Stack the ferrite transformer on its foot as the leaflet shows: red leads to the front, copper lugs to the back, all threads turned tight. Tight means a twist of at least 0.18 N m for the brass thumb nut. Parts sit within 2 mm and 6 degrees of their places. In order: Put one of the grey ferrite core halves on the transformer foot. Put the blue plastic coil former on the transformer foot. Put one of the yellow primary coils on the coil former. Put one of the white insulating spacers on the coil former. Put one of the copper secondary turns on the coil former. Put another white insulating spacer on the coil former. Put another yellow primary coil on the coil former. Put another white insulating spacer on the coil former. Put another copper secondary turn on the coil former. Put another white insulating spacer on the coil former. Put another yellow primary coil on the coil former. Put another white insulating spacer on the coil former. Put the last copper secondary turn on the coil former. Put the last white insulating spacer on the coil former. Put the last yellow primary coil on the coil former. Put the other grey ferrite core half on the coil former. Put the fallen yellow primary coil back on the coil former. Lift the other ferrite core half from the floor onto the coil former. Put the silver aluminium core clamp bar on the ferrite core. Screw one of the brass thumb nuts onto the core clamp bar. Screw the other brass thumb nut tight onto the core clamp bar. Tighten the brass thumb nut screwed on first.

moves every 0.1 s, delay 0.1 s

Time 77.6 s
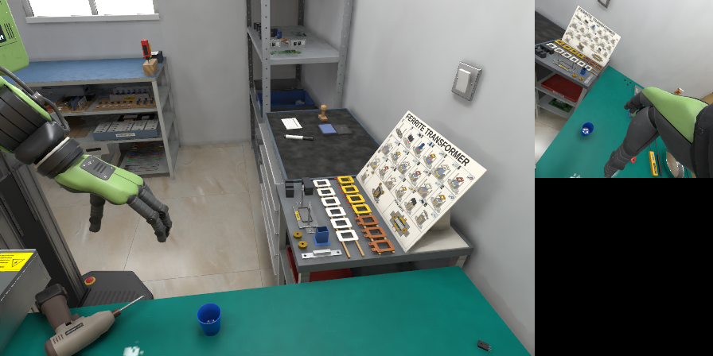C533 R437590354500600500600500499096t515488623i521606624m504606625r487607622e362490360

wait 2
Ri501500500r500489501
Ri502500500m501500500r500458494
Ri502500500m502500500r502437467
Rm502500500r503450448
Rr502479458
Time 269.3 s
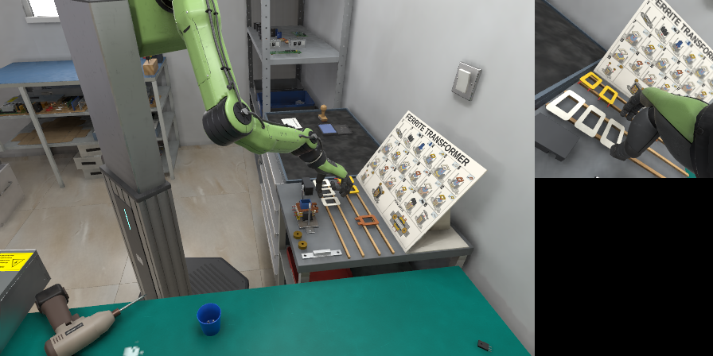C533 R545655467502600495599498512059t515510625i523584626m507584625r490540566e472572421

hold
R501507501501500500500
R501515501503500500500
R501517500503500500500
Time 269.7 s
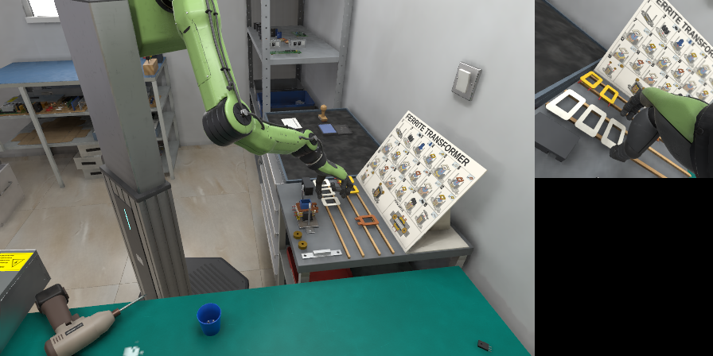C533 R546658468502600497599498512059t515510625i523584626m507584625r490540566e472574423

R500514500502500500500
R500507500
R500502500
R500500500
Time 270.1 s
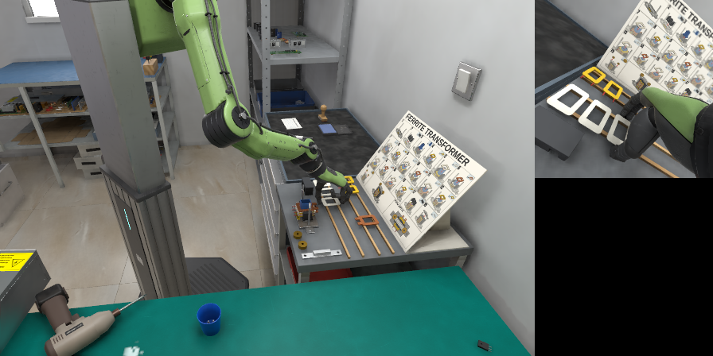C533 R546662468502600499599498512059t515510625i523584626m507584625r490540566e471575425

hold
Rt500504500i500497500m500496500
Ri500496500m500495500
Rt500505500i500496500m500495500
Rt500499500i500495500m500499500
Rt500501500i500499500m500499500
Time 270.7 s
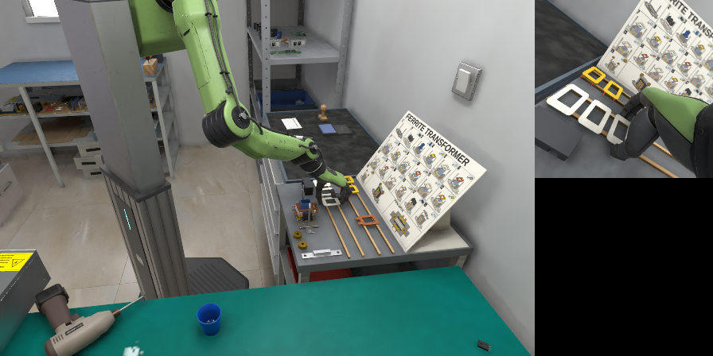C533 R546662468502600499599498512054t515512625i523581626m507580625r490540566e471575425

Rt500507499i500498499m500497499r500500499
Rt500511499i500498499m500496499r500500497
Rt500509499
Rt500509499i500495500m500494499r500500497
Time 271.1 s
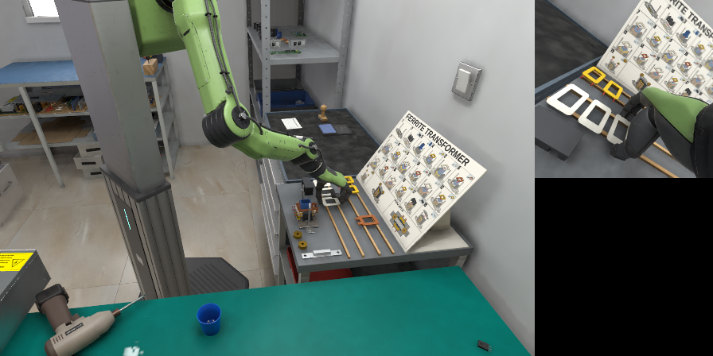C533 R546662468502600499599498512052t515513624i524580625m507580625r490540564e471575425

Rr500500497
hold
Rt501509499r500498499
hold
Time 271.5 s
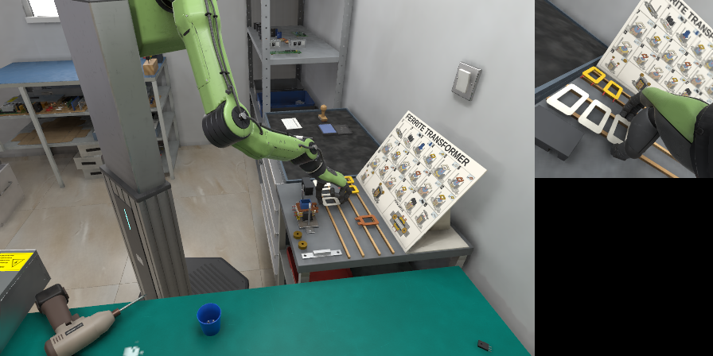C533 R546662468502600499599498512052t515513624i524580625m507580625r490539561e471575425

hold
Rr500499501
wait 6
R499493501
R499484501500500499500
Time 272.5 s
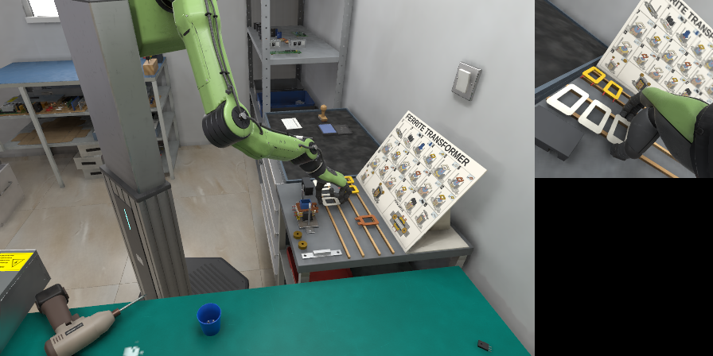C533 R546661468502600499599498512052t515513624i524580625m507580625r490538562e471575424

R499474501
R498467502500500498500
R497464503500499498500
R496464504499499498500
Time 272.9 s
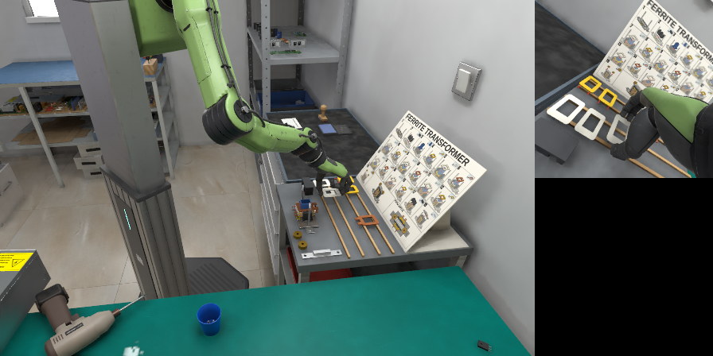C533 R545649468504600499599496512052t515513624i524580625m507579625r490538562e474566416

R496471503
R497480502500499499500
R498490501
hold
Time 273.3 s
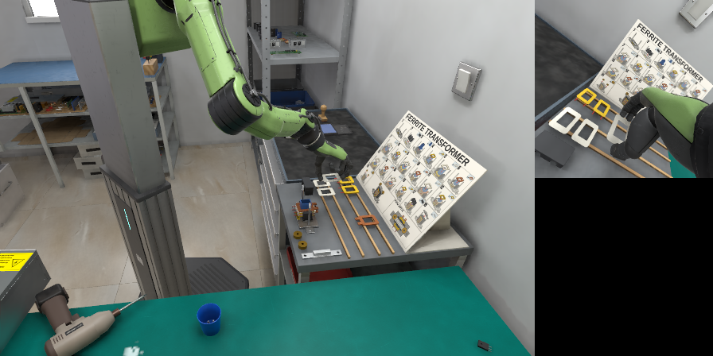C533 R544638469507600499599494514052t515513624i524580625m507579625r490538562e479559411

R500500500
hold
B499500500
B490500500
B475500500
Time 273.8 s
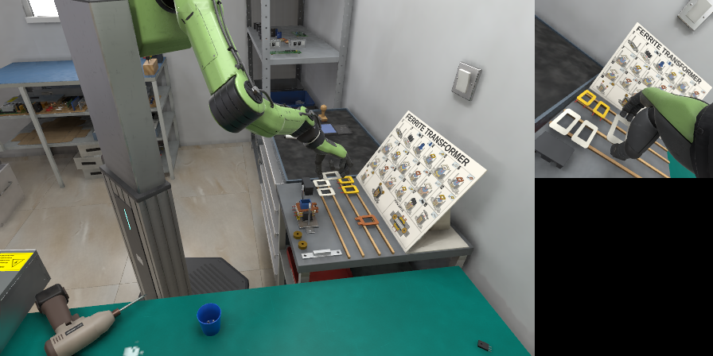C533 R544638469506600499599494514052t515513624i524580625m507579625r490538562e478559410

B462500500
B458500500
B464500500
B478500500
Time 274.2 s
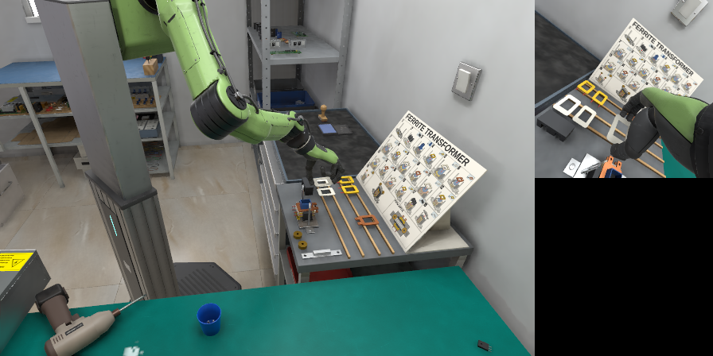C533 R532638457507600499599494514052t515513624i524580625m507579625r490538562e466559398

B493500495
B500500483
B501500470
B501500466
